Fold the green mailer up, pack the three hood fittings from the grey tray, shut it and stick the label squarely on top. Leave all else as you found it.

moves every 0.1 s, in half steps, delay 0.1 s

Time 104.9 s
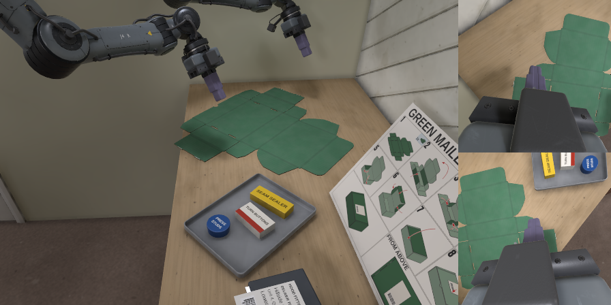C536 R493607457541583462431500427000e416553411 L567607536540583462431500427000e462548525

R500528500e500530500 L500528500e500530496
R500540500e500540500 L499540497e500540500
R500548500e497542503 L500548500e499542504
R500548500e497542503 L499548502e499542502
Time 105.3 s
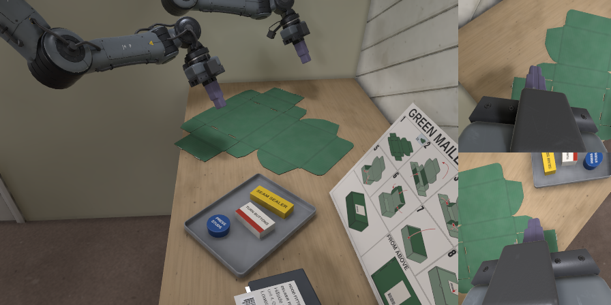C536 R493616457541583462431500427000e415561411 L567616536540583462431500427000e462556525

R499546502e499542502 L500546500e499540502
R500542500e500540500 L500542500e500540500
R500538500e500540500 L500538500e500540500
R500538500e500540500 L500538500e500540500
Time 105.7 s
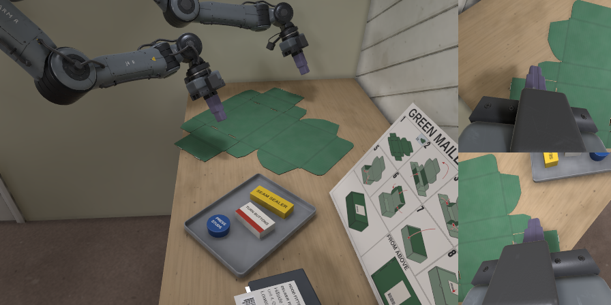C536 R493625457541583462431500427000e415570411 L567626536540583462431500427000e462565525

R500540500e500540500 L500540500e500540500
R500540500e500540500 L500540500e500540500
R500538500e501540498 L500536500e501540498
R500532500e503538497 L500530500e500540496
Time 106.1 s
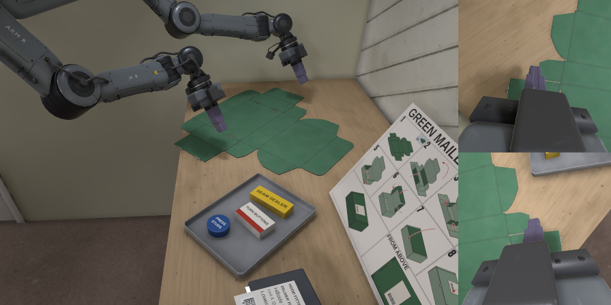C536 R493633457541583462431500427000e415576411 L567634536540583462431500427000e462572525

R500520500e504530495 L500520500e500534496
hold
hold
hold
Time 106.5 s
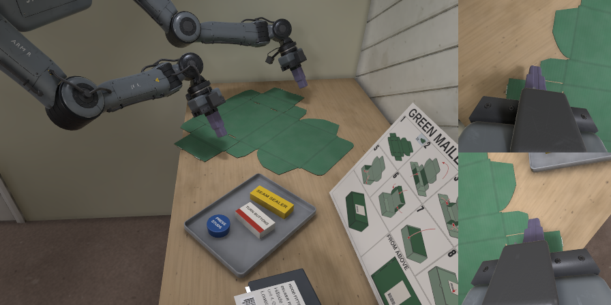C536 R493637457541583462431500427000e416582411 L567637536540583462431500427000e462579524

hold
hold
R502524501 L499524502
R503548503500498500500 L499548504498498499500
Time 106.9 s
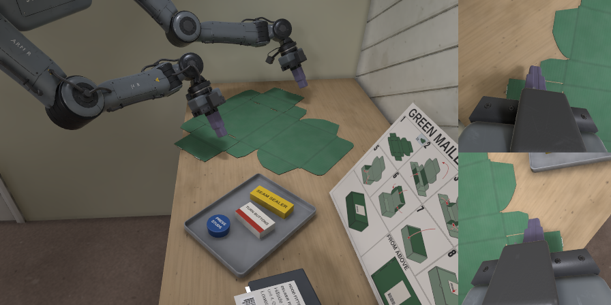C536 R493639457541583462431500427000e415583412 L567639536540583462431500427000e462579525

R501558507 L496560505
R501556507 L496558505
R501546507 L497544501
R500534506 L496532500
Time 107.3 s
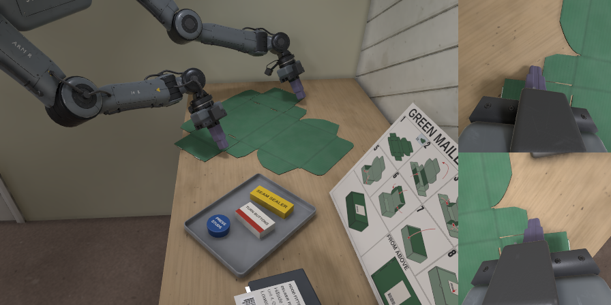C536 R493651459541583462432500427000e412585418 L566651537541583461432499427000e463578530

R499524504 L494526500
R499518502 L496520500
hold
hold
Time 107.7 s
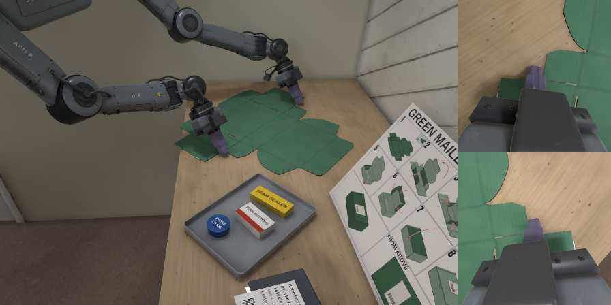C536 R493654459541583462432500427000e411585420 L565654537541583461432499427000e463578532

R500504500
hold
L501506498
R500506500 L501508498
R500510500 L501512498
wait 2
R499506508 L494508500
R497502512 L485504500
R496502511504496501500 L472504506504496501500
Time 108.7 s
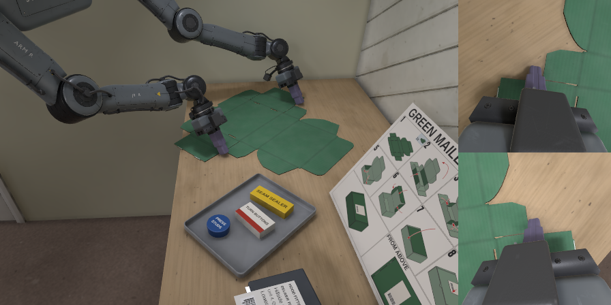C536 R493654460541583461432499427000e411585421 L565654537541582461432500427000e462579531

R495502502505492504500 L462504513505490504500
R494504487506486507500 L452504517505486509500
R495504481507482509500 L440506521506482511500
R495504474505482509500 L432506520506480511500
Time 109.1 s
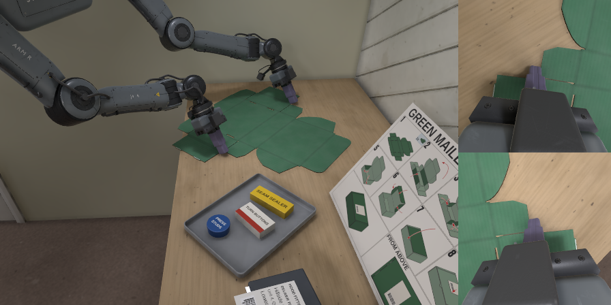C536 R493655460541585467437500423000e409587418 L558654540542585467437500422000e455584526

R495504474505482509500 L430506513506478511500
R496504473505482509500 L432506509506478511500
R497504471504482510500 L431506505506480511500e440524472
R499504470504482510500 L429506499504480512500
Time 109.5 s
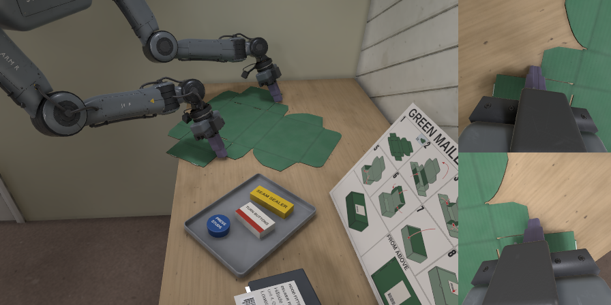C536 R492655455539590478450500414000e401591411 L542655544539590479452501412000e438593518

R499504470505482509500 L429506495504480512500
R497504471503480508500 L429506493504482512500
R498504467503480510500 L430506487502482512500
R497504464503482510500 L430506480502482512500
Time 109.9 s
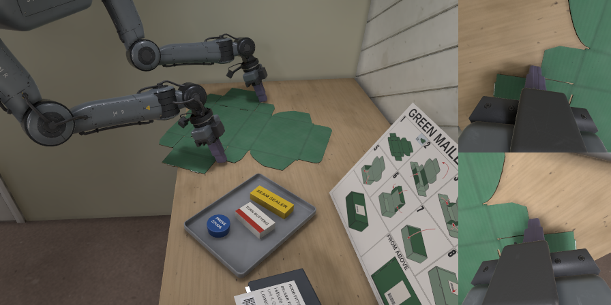C536 R491655449534593486463500407000e396593408 L527655545534593488465501406000e424597515

R498504467503482510500 L430506480502482512500
R496504466504482510500 L432506477502482512500
R498504467504482510500 L432508475501482513500
R497504464503482510500 L433506473499482513500
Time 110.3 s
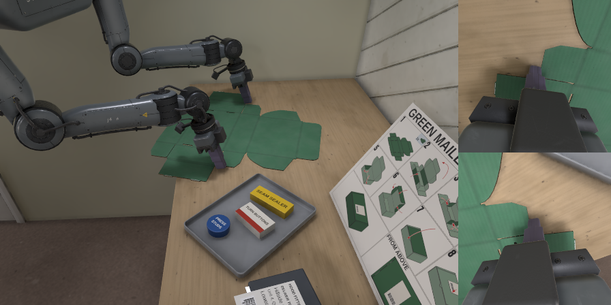C536 R491655442528596493476500403000e392595410 L513655542528596495479501402000e409599517

R497504464502482512500 L432506470499482513500
R496504466500482511500 L432506470499484513500
R498504467501482509500 L437506470499484513500
R497504464500482511500 L435506467499484513500
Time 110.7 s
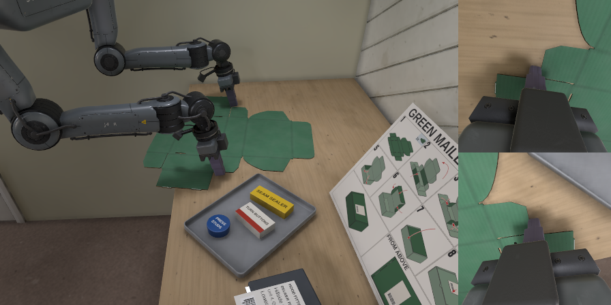C536 R490656435521598498490500400000e392595412 L499656537521598499492501400000e397599522

R497504464498482510500 L437506468498486510500
R497502471498486506500 L452506474496490509500
R499504480498492506500 L473506482499494508500
R511504489497496512500 L497508490499496513500
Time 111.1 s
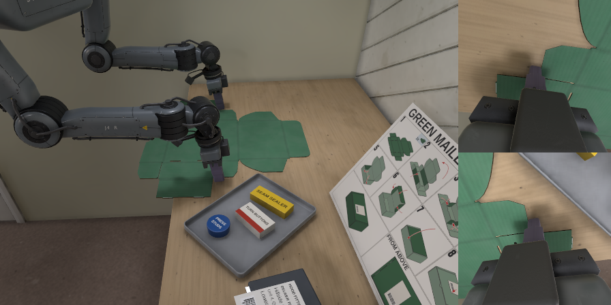C536 R490656429514599501502501400000e394594413 L488656532515599500502500400000e390598527

R520504493498500516500 L514508493498498521500
R521504502498502510500 L518506488
R516502509 L516506481
R504502510
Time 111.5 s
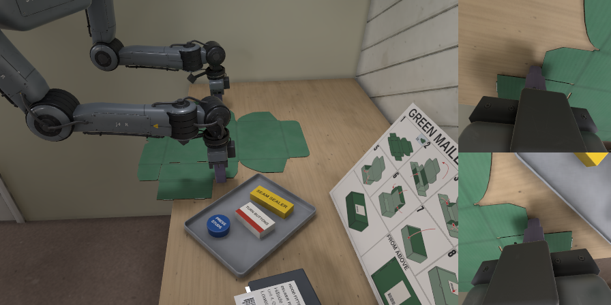C536 R492656429504600500502500400000e401591415 L489656531505600501503501400000e397599531

R500502511501498498500
L504506484496500499500
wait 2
R501502507 L507504483 B499500501
R500502504503500499500 L510504480496502499500 B499500503
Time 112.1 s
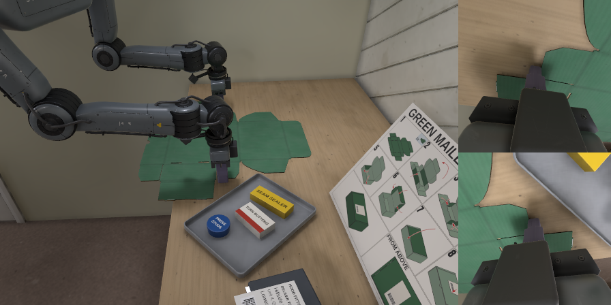C536 R492656429504600499502499400000e402591414 L489656531505600502503501400000e397599532

R500502500 L512504475 B498500506
R501502496503502499500 L516504472496504499500 B497499508
R500502494503504499500 L519504469496504499500 B497499509
R500502489503504499500 L521504465496504499500 B496499511
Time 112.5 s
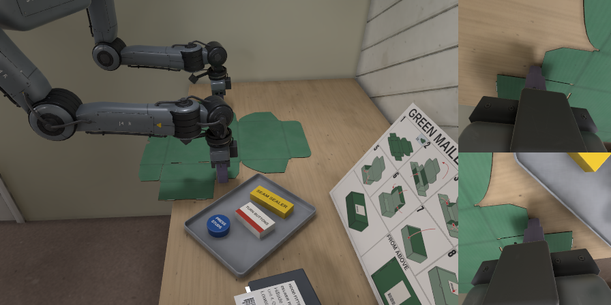C536 R492656429504600499502499400000e402591414 L489656531505600502503502400000e397599533

R502502486503504499500 L525504460496506499500 B495500514
R501502481503504499500 L528504457496506499500 B495499516
R501502481503506499500 L529504456496506499500 B494499517
R503502477503506499500 L531504454496508499500 B494499518
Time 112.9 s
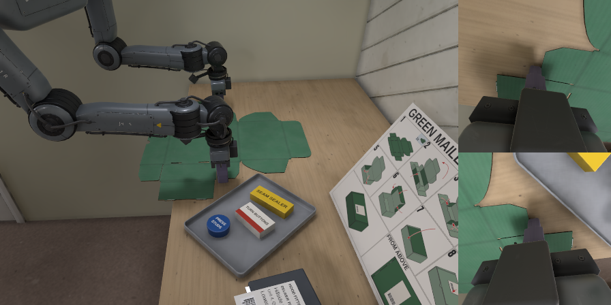C536 R492656429504600499503499400000e402591414 L489656531504600502503502400000e397599534

R502502475503506499500 L533506451496510499500 B493499519
R502502473503508499500 L535504450496508499500 B493499520
R502502473503508499500 L535504450497508497500 B493498521
R502502473503508499500 L536504448495510496500 B492498523
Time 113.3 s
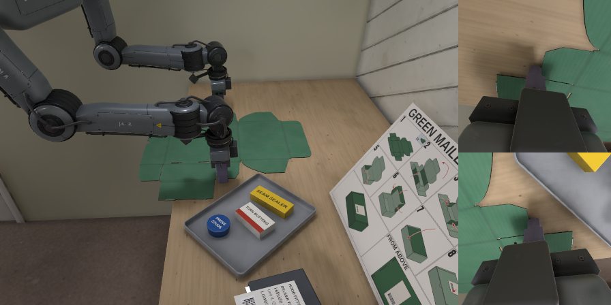C536 R492656429505600499502499400000e402592414 L489656531504600502503502400000e397599535

R501502470503508499500 L539506447494510498500 B492498523
R501502470503508499500 L537506446496508499500 B492498523
R501502470503508499500 L537506446498508499500 B492498523
R501502470503508499500 L537506446496510499500 B492499523
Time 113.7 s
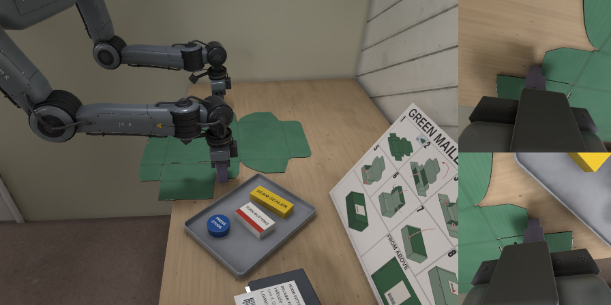C536 R492656429505600499503499400000e402592414 L489656531505600502504501400000e397599535

R501502470503508499500 L537506446496510499500 B492499523
R502502473503508499500 L536506448496510499500 B492499522
R502502475503508499500 L534506449496508499500 B493499521
R502502475503508499500 L533506451497508497500 B493499521
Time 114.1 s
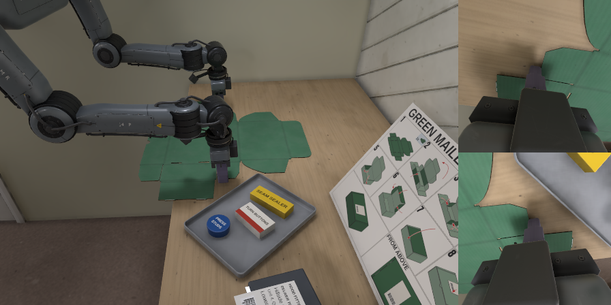C536 R492656429505600499503499400000e402592414 L489656531504600501503501400000e397597534

R503502477503506499500 L532504453497508497500 B493499520
R502502479503506499500 L529506456496508499500 B494499518
R500502483504506500500 L525506458496508499500 B494499516
R502502486504506500500 L524506462498506499500 B495499515
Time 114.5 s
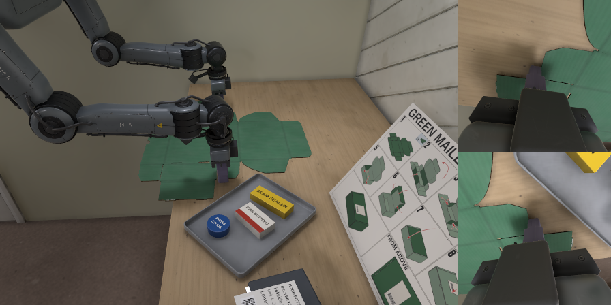C536 R493656429505600499503498400000e402593414 L489656531505600501503501400000e396595534

R501502487503504499500 L521506463498504499500 B495499513
R499502491503502499500 L517506468496504499500 B496499511
R500502496503502499500 L514506471496504499500 B497499509
R498502499503502499500 L510506474496504499500 B498500507
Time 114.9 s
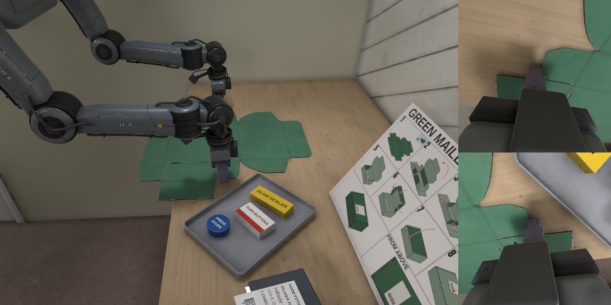C536 R493656429505600499503499400000e402593414 L489656531505600501504501400000e397594533

R499502502 L509506478 B498500505
R500502506 L505506483 B499500503
hold
L501506487
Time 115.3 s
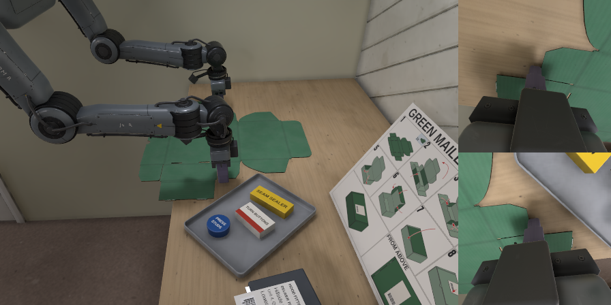C536 R493656429505600499503499400000e402593414 L489656531505600501504501400000e397593533

hold
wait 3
R499504513e500488504 Le502488490
Re501478503 Le503478488
Re503474503 Le505472487
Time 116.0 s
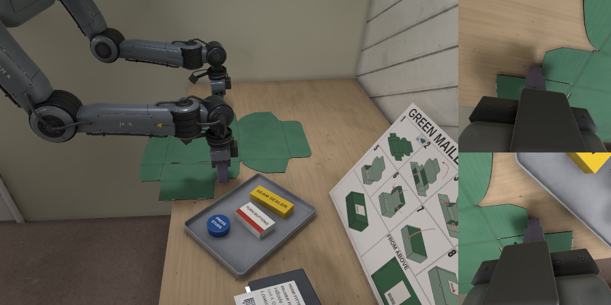C536 R493656429505600499503499400000e402591414 L489656531505600501504501400000e397591533

Re503470503 L501508487e505470487
Re506466502 Le507464488
Re507460503 Le510460487
Re509458504 Le512456487
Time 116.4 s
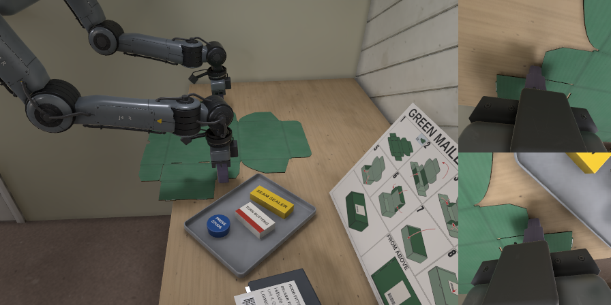C536 R493656429505600499503499400000e403583413 L489656531505600501504501400000e398583532

Re511456504 Le513454488
Re513454505 Le515452489
Re515452506 Le517452490
Re514454508 Le516452492
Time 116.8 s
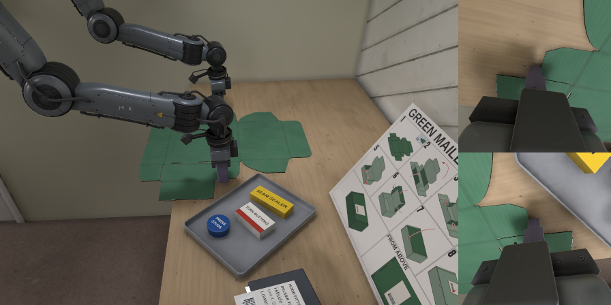C536 R493656429505600499503499400000e406572413 L489656531505600501504501400000e401573530

Re516456509 Le518454492
Re516460509 L501506487e519458495
Re516464509 Le517462496
R499502513e514470508 Le517468496
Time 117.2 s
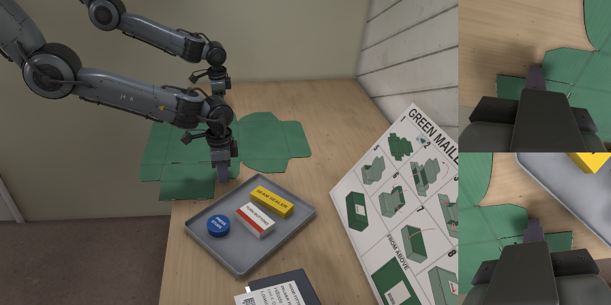C536 R493656429505600499503499400000e410563414 L489656531505600501504501400000e404564530

Re510476508 Le515476495
hold
hold
hold
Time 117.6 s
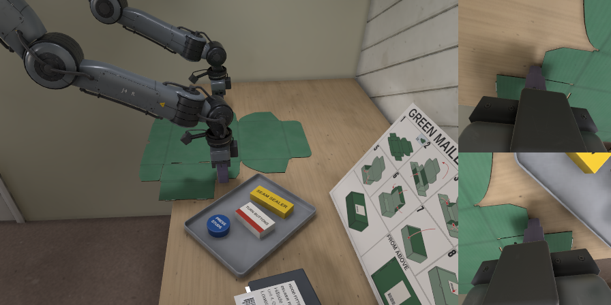C536 R493656429505600499503499400000e411560414 L489656531505600501504501400000e406561530

hold
R499500513504500500500
R500500515504502500500
R500496515
R501494513
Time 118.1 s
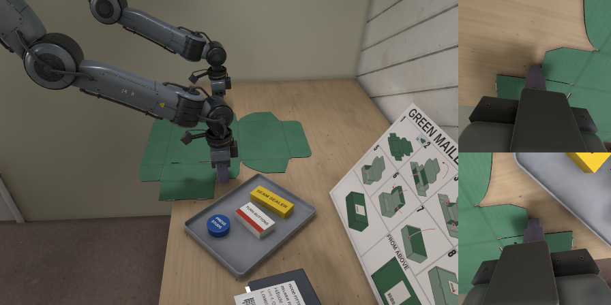C536 R493656429505600499502499400000e411560414 L489656531505600501504501400000e406561530

R501490513508500501500
R500486515514500502500
R500480517528498500500
R498476514541498499500
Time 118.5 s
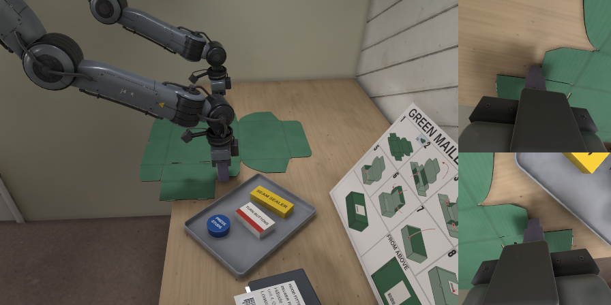C536 R493654430504600506501506400000e409561414 L489656531505600501504501400000e406561530

R497474518551500501500
R497474523555500503500
R497472529553500502500e535476499 L504504491498502499500
R497472540547500502500 L505504493
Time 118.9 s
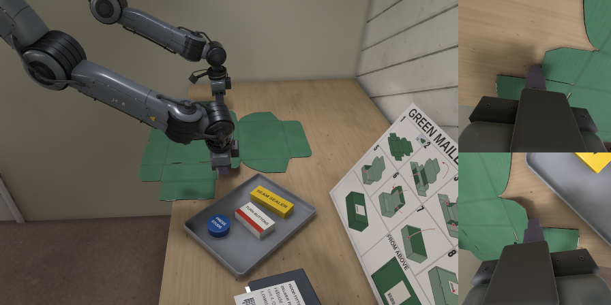C536 R493648432504591542501542409000e413559415 L489656531505600501504501400000e406560530

R496476557530500501500 L508504497
R497484572 L509504499497502497500
R494498584489500500500
R493516592472500500500
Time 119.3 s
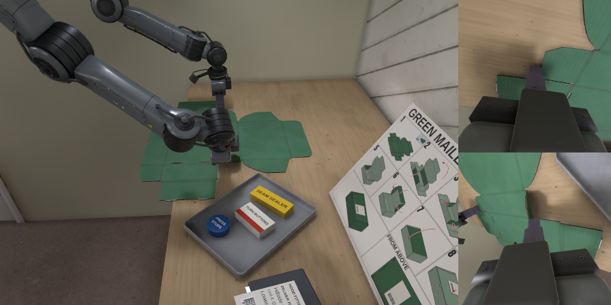C536 R493641441503583556501556417000e413558421 L489656531504600501502501400000e407559531

R498520579462500498500
R503522562458502496500
R501536556460500499500
R499550545464500498500
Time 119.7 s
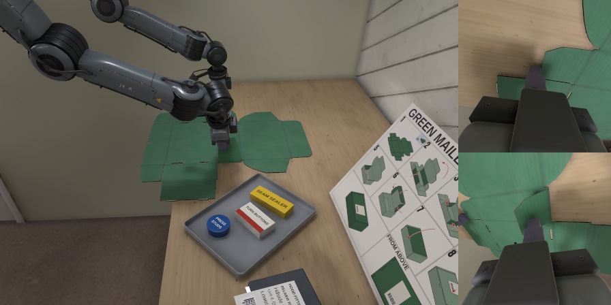C536 R492647459504595530502530405000e411559427 L489656531504600500502500400000e407559531

R503544520475500497500
R501530507487500499500 L509504499
R502518501 L509504493
L510504487
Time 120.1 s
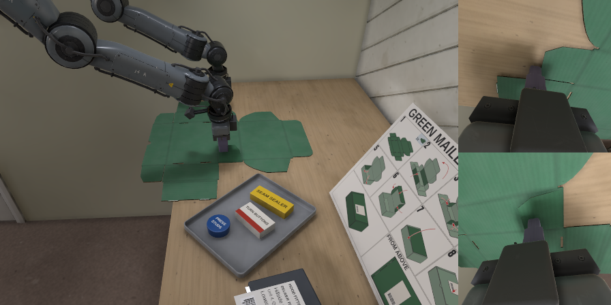C536 R493654463503599514502514401000e417553430 L489656531504600500502500400000e407559530

hold
hold
hold
L510502487
L510500487
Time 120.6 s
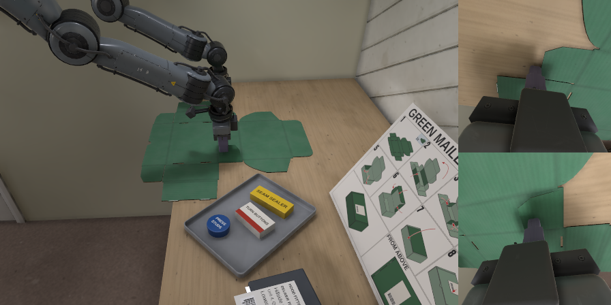C536 R493654463502599514502514401000e418553430 L489656531504600501502501400000e407559530

L510496487
L510492487493500497500
L505486487488500497500
L503480486473500498500
L502476484458500498500
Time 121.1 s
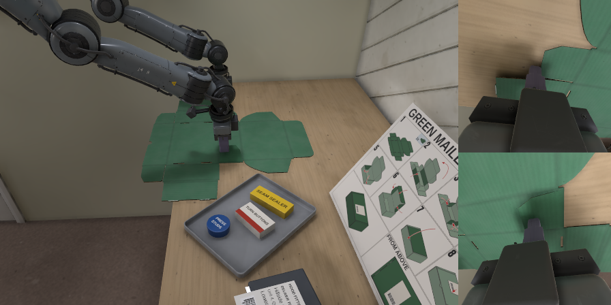C536 R493654463503599514502514401000e418553430 L490654531505600496502496400000e406560530

L503474482449500497500
L501472492448500496500
L501470487449500497500
L502470475453500498500
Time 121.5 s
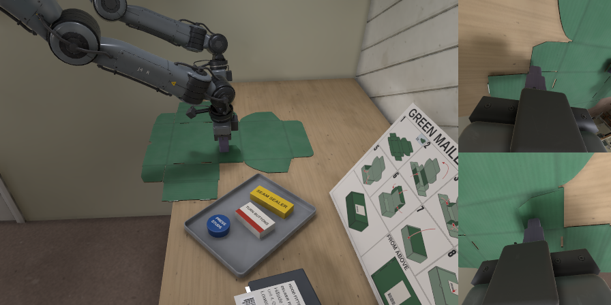C536 R493654463503599515502515401000e418553430 L490648527506591459502459409000e409558529

L503472456470500499500
L502478442
L498492435510500502500
L501502438527500502500
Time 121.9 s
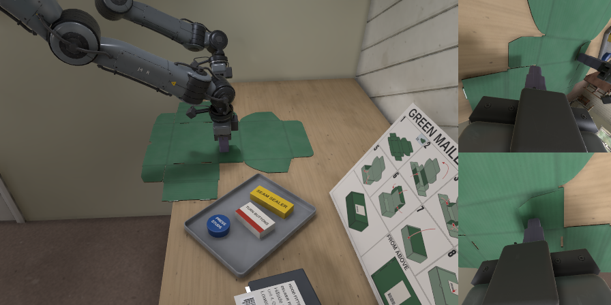C536 R493654463503599515502515401000e418553430 L491643517507583445502445417000e409557522

L503514439536500502500e465516479
L501524438540500501500e478512502
L499538448540500501500
R493514501 L499548459537500500500
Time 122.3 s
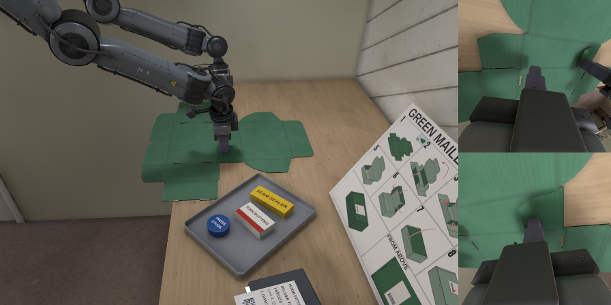C536 R493654463503599515502515401000e418553430 L491647503506595470502470405000e405559521

R492494499503502497500 L501544477526500500500
R495468491505500498500 L499528493513500499500
R502436473494500498500 L499494504503500499500
R506416457481500494500 L500460511
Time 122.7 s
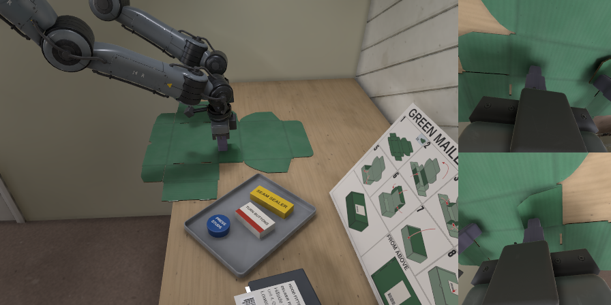C536 R492649461504599516502516401000e410559427 L491655498506599486502486401000e409557520

R488420456478500489500 L503434529507500499500
R466434467483498482517 L501422541519500497500
R460464497492486482500 L482426540523500492500
R467490528499472482540 L461438532520502487500
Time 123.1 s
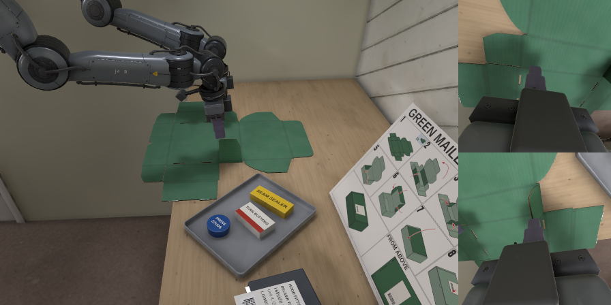C536 R488633453514599502505502400000e396566418 L491639505509599494502494400000e398563525

R469502550502464479540 L452466517519516490500
R466506557505464478540 L452492502520532499500
R465512555504470480540 L448502494522544500500
R467522549504480484540 L438504494522548498500
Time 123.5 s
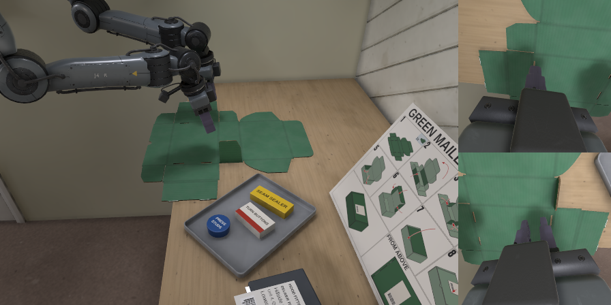C536 R482633463526596508527501404029e390568414 L482633508514599506490507401000e389567533

R473546530501502496535 L416510494521544496500
R482566512500522504522 L400512490516538492500
R492560503500528506500 L397516489497514486500
R495544502500524506500 L402520491478490480500
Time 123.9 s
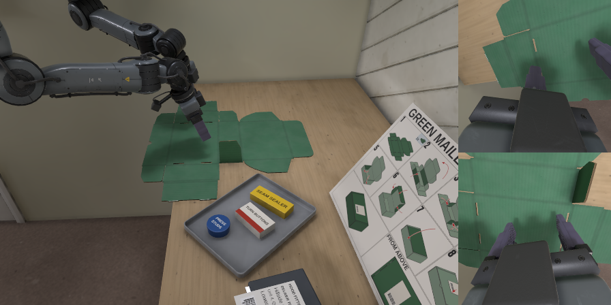C536 R476644470530595508525500403080e390568415 L462635506524596515458524413000e374568553

R498524499500514504500 L418522490468476478500
L434520493463470479500
R503500497500502500500 L438524492460470475500e384484505
R501500498 L433530495464474472500
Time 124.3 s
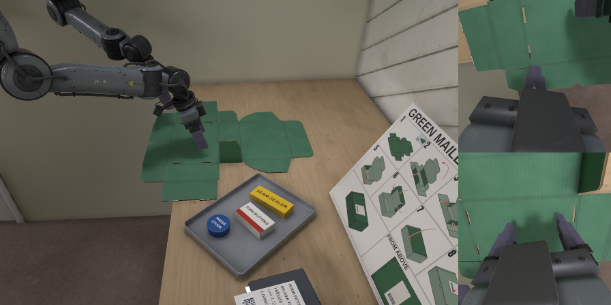C536 R476649470529596506516501401080e390568417 L444639504539592496478505403000e348566557

L426540501475494466500
L424548502488518461500
L434548504495534464500
L450540506499542470500
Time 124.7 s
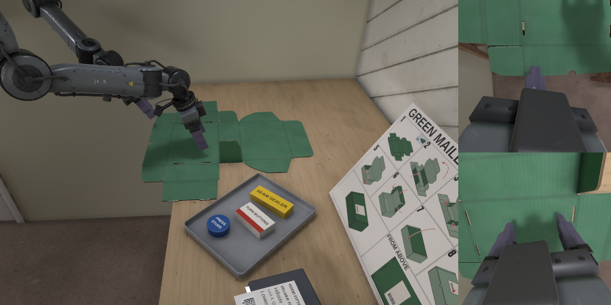C536 R476649470528596505516501401080e390568417 L428648504560578480475494403000e335559566

L467530506501538477500
L479522504502528486500
L491512501500514494500
L498504499
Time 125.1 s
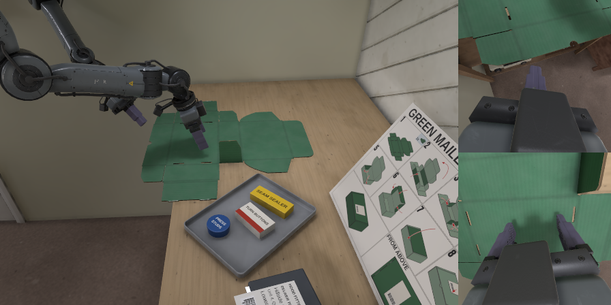C536 R476649470529596505516501401080e390568417 L421654505564569465452500412000e337558572

hold
L500500500500500500500
L501504498
R503508499 L506518491499502497500
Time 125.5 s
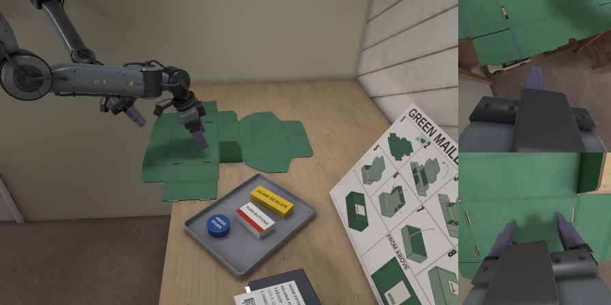C536 R476649470529596505516501401080e390568417 L421655505564568465452500413000e337558571

R505518498500498500500 L512532486496504494500
R508524497 L524542484496502494500
R507526499 L533546487500498496500
R503522499 L544540492499494497500
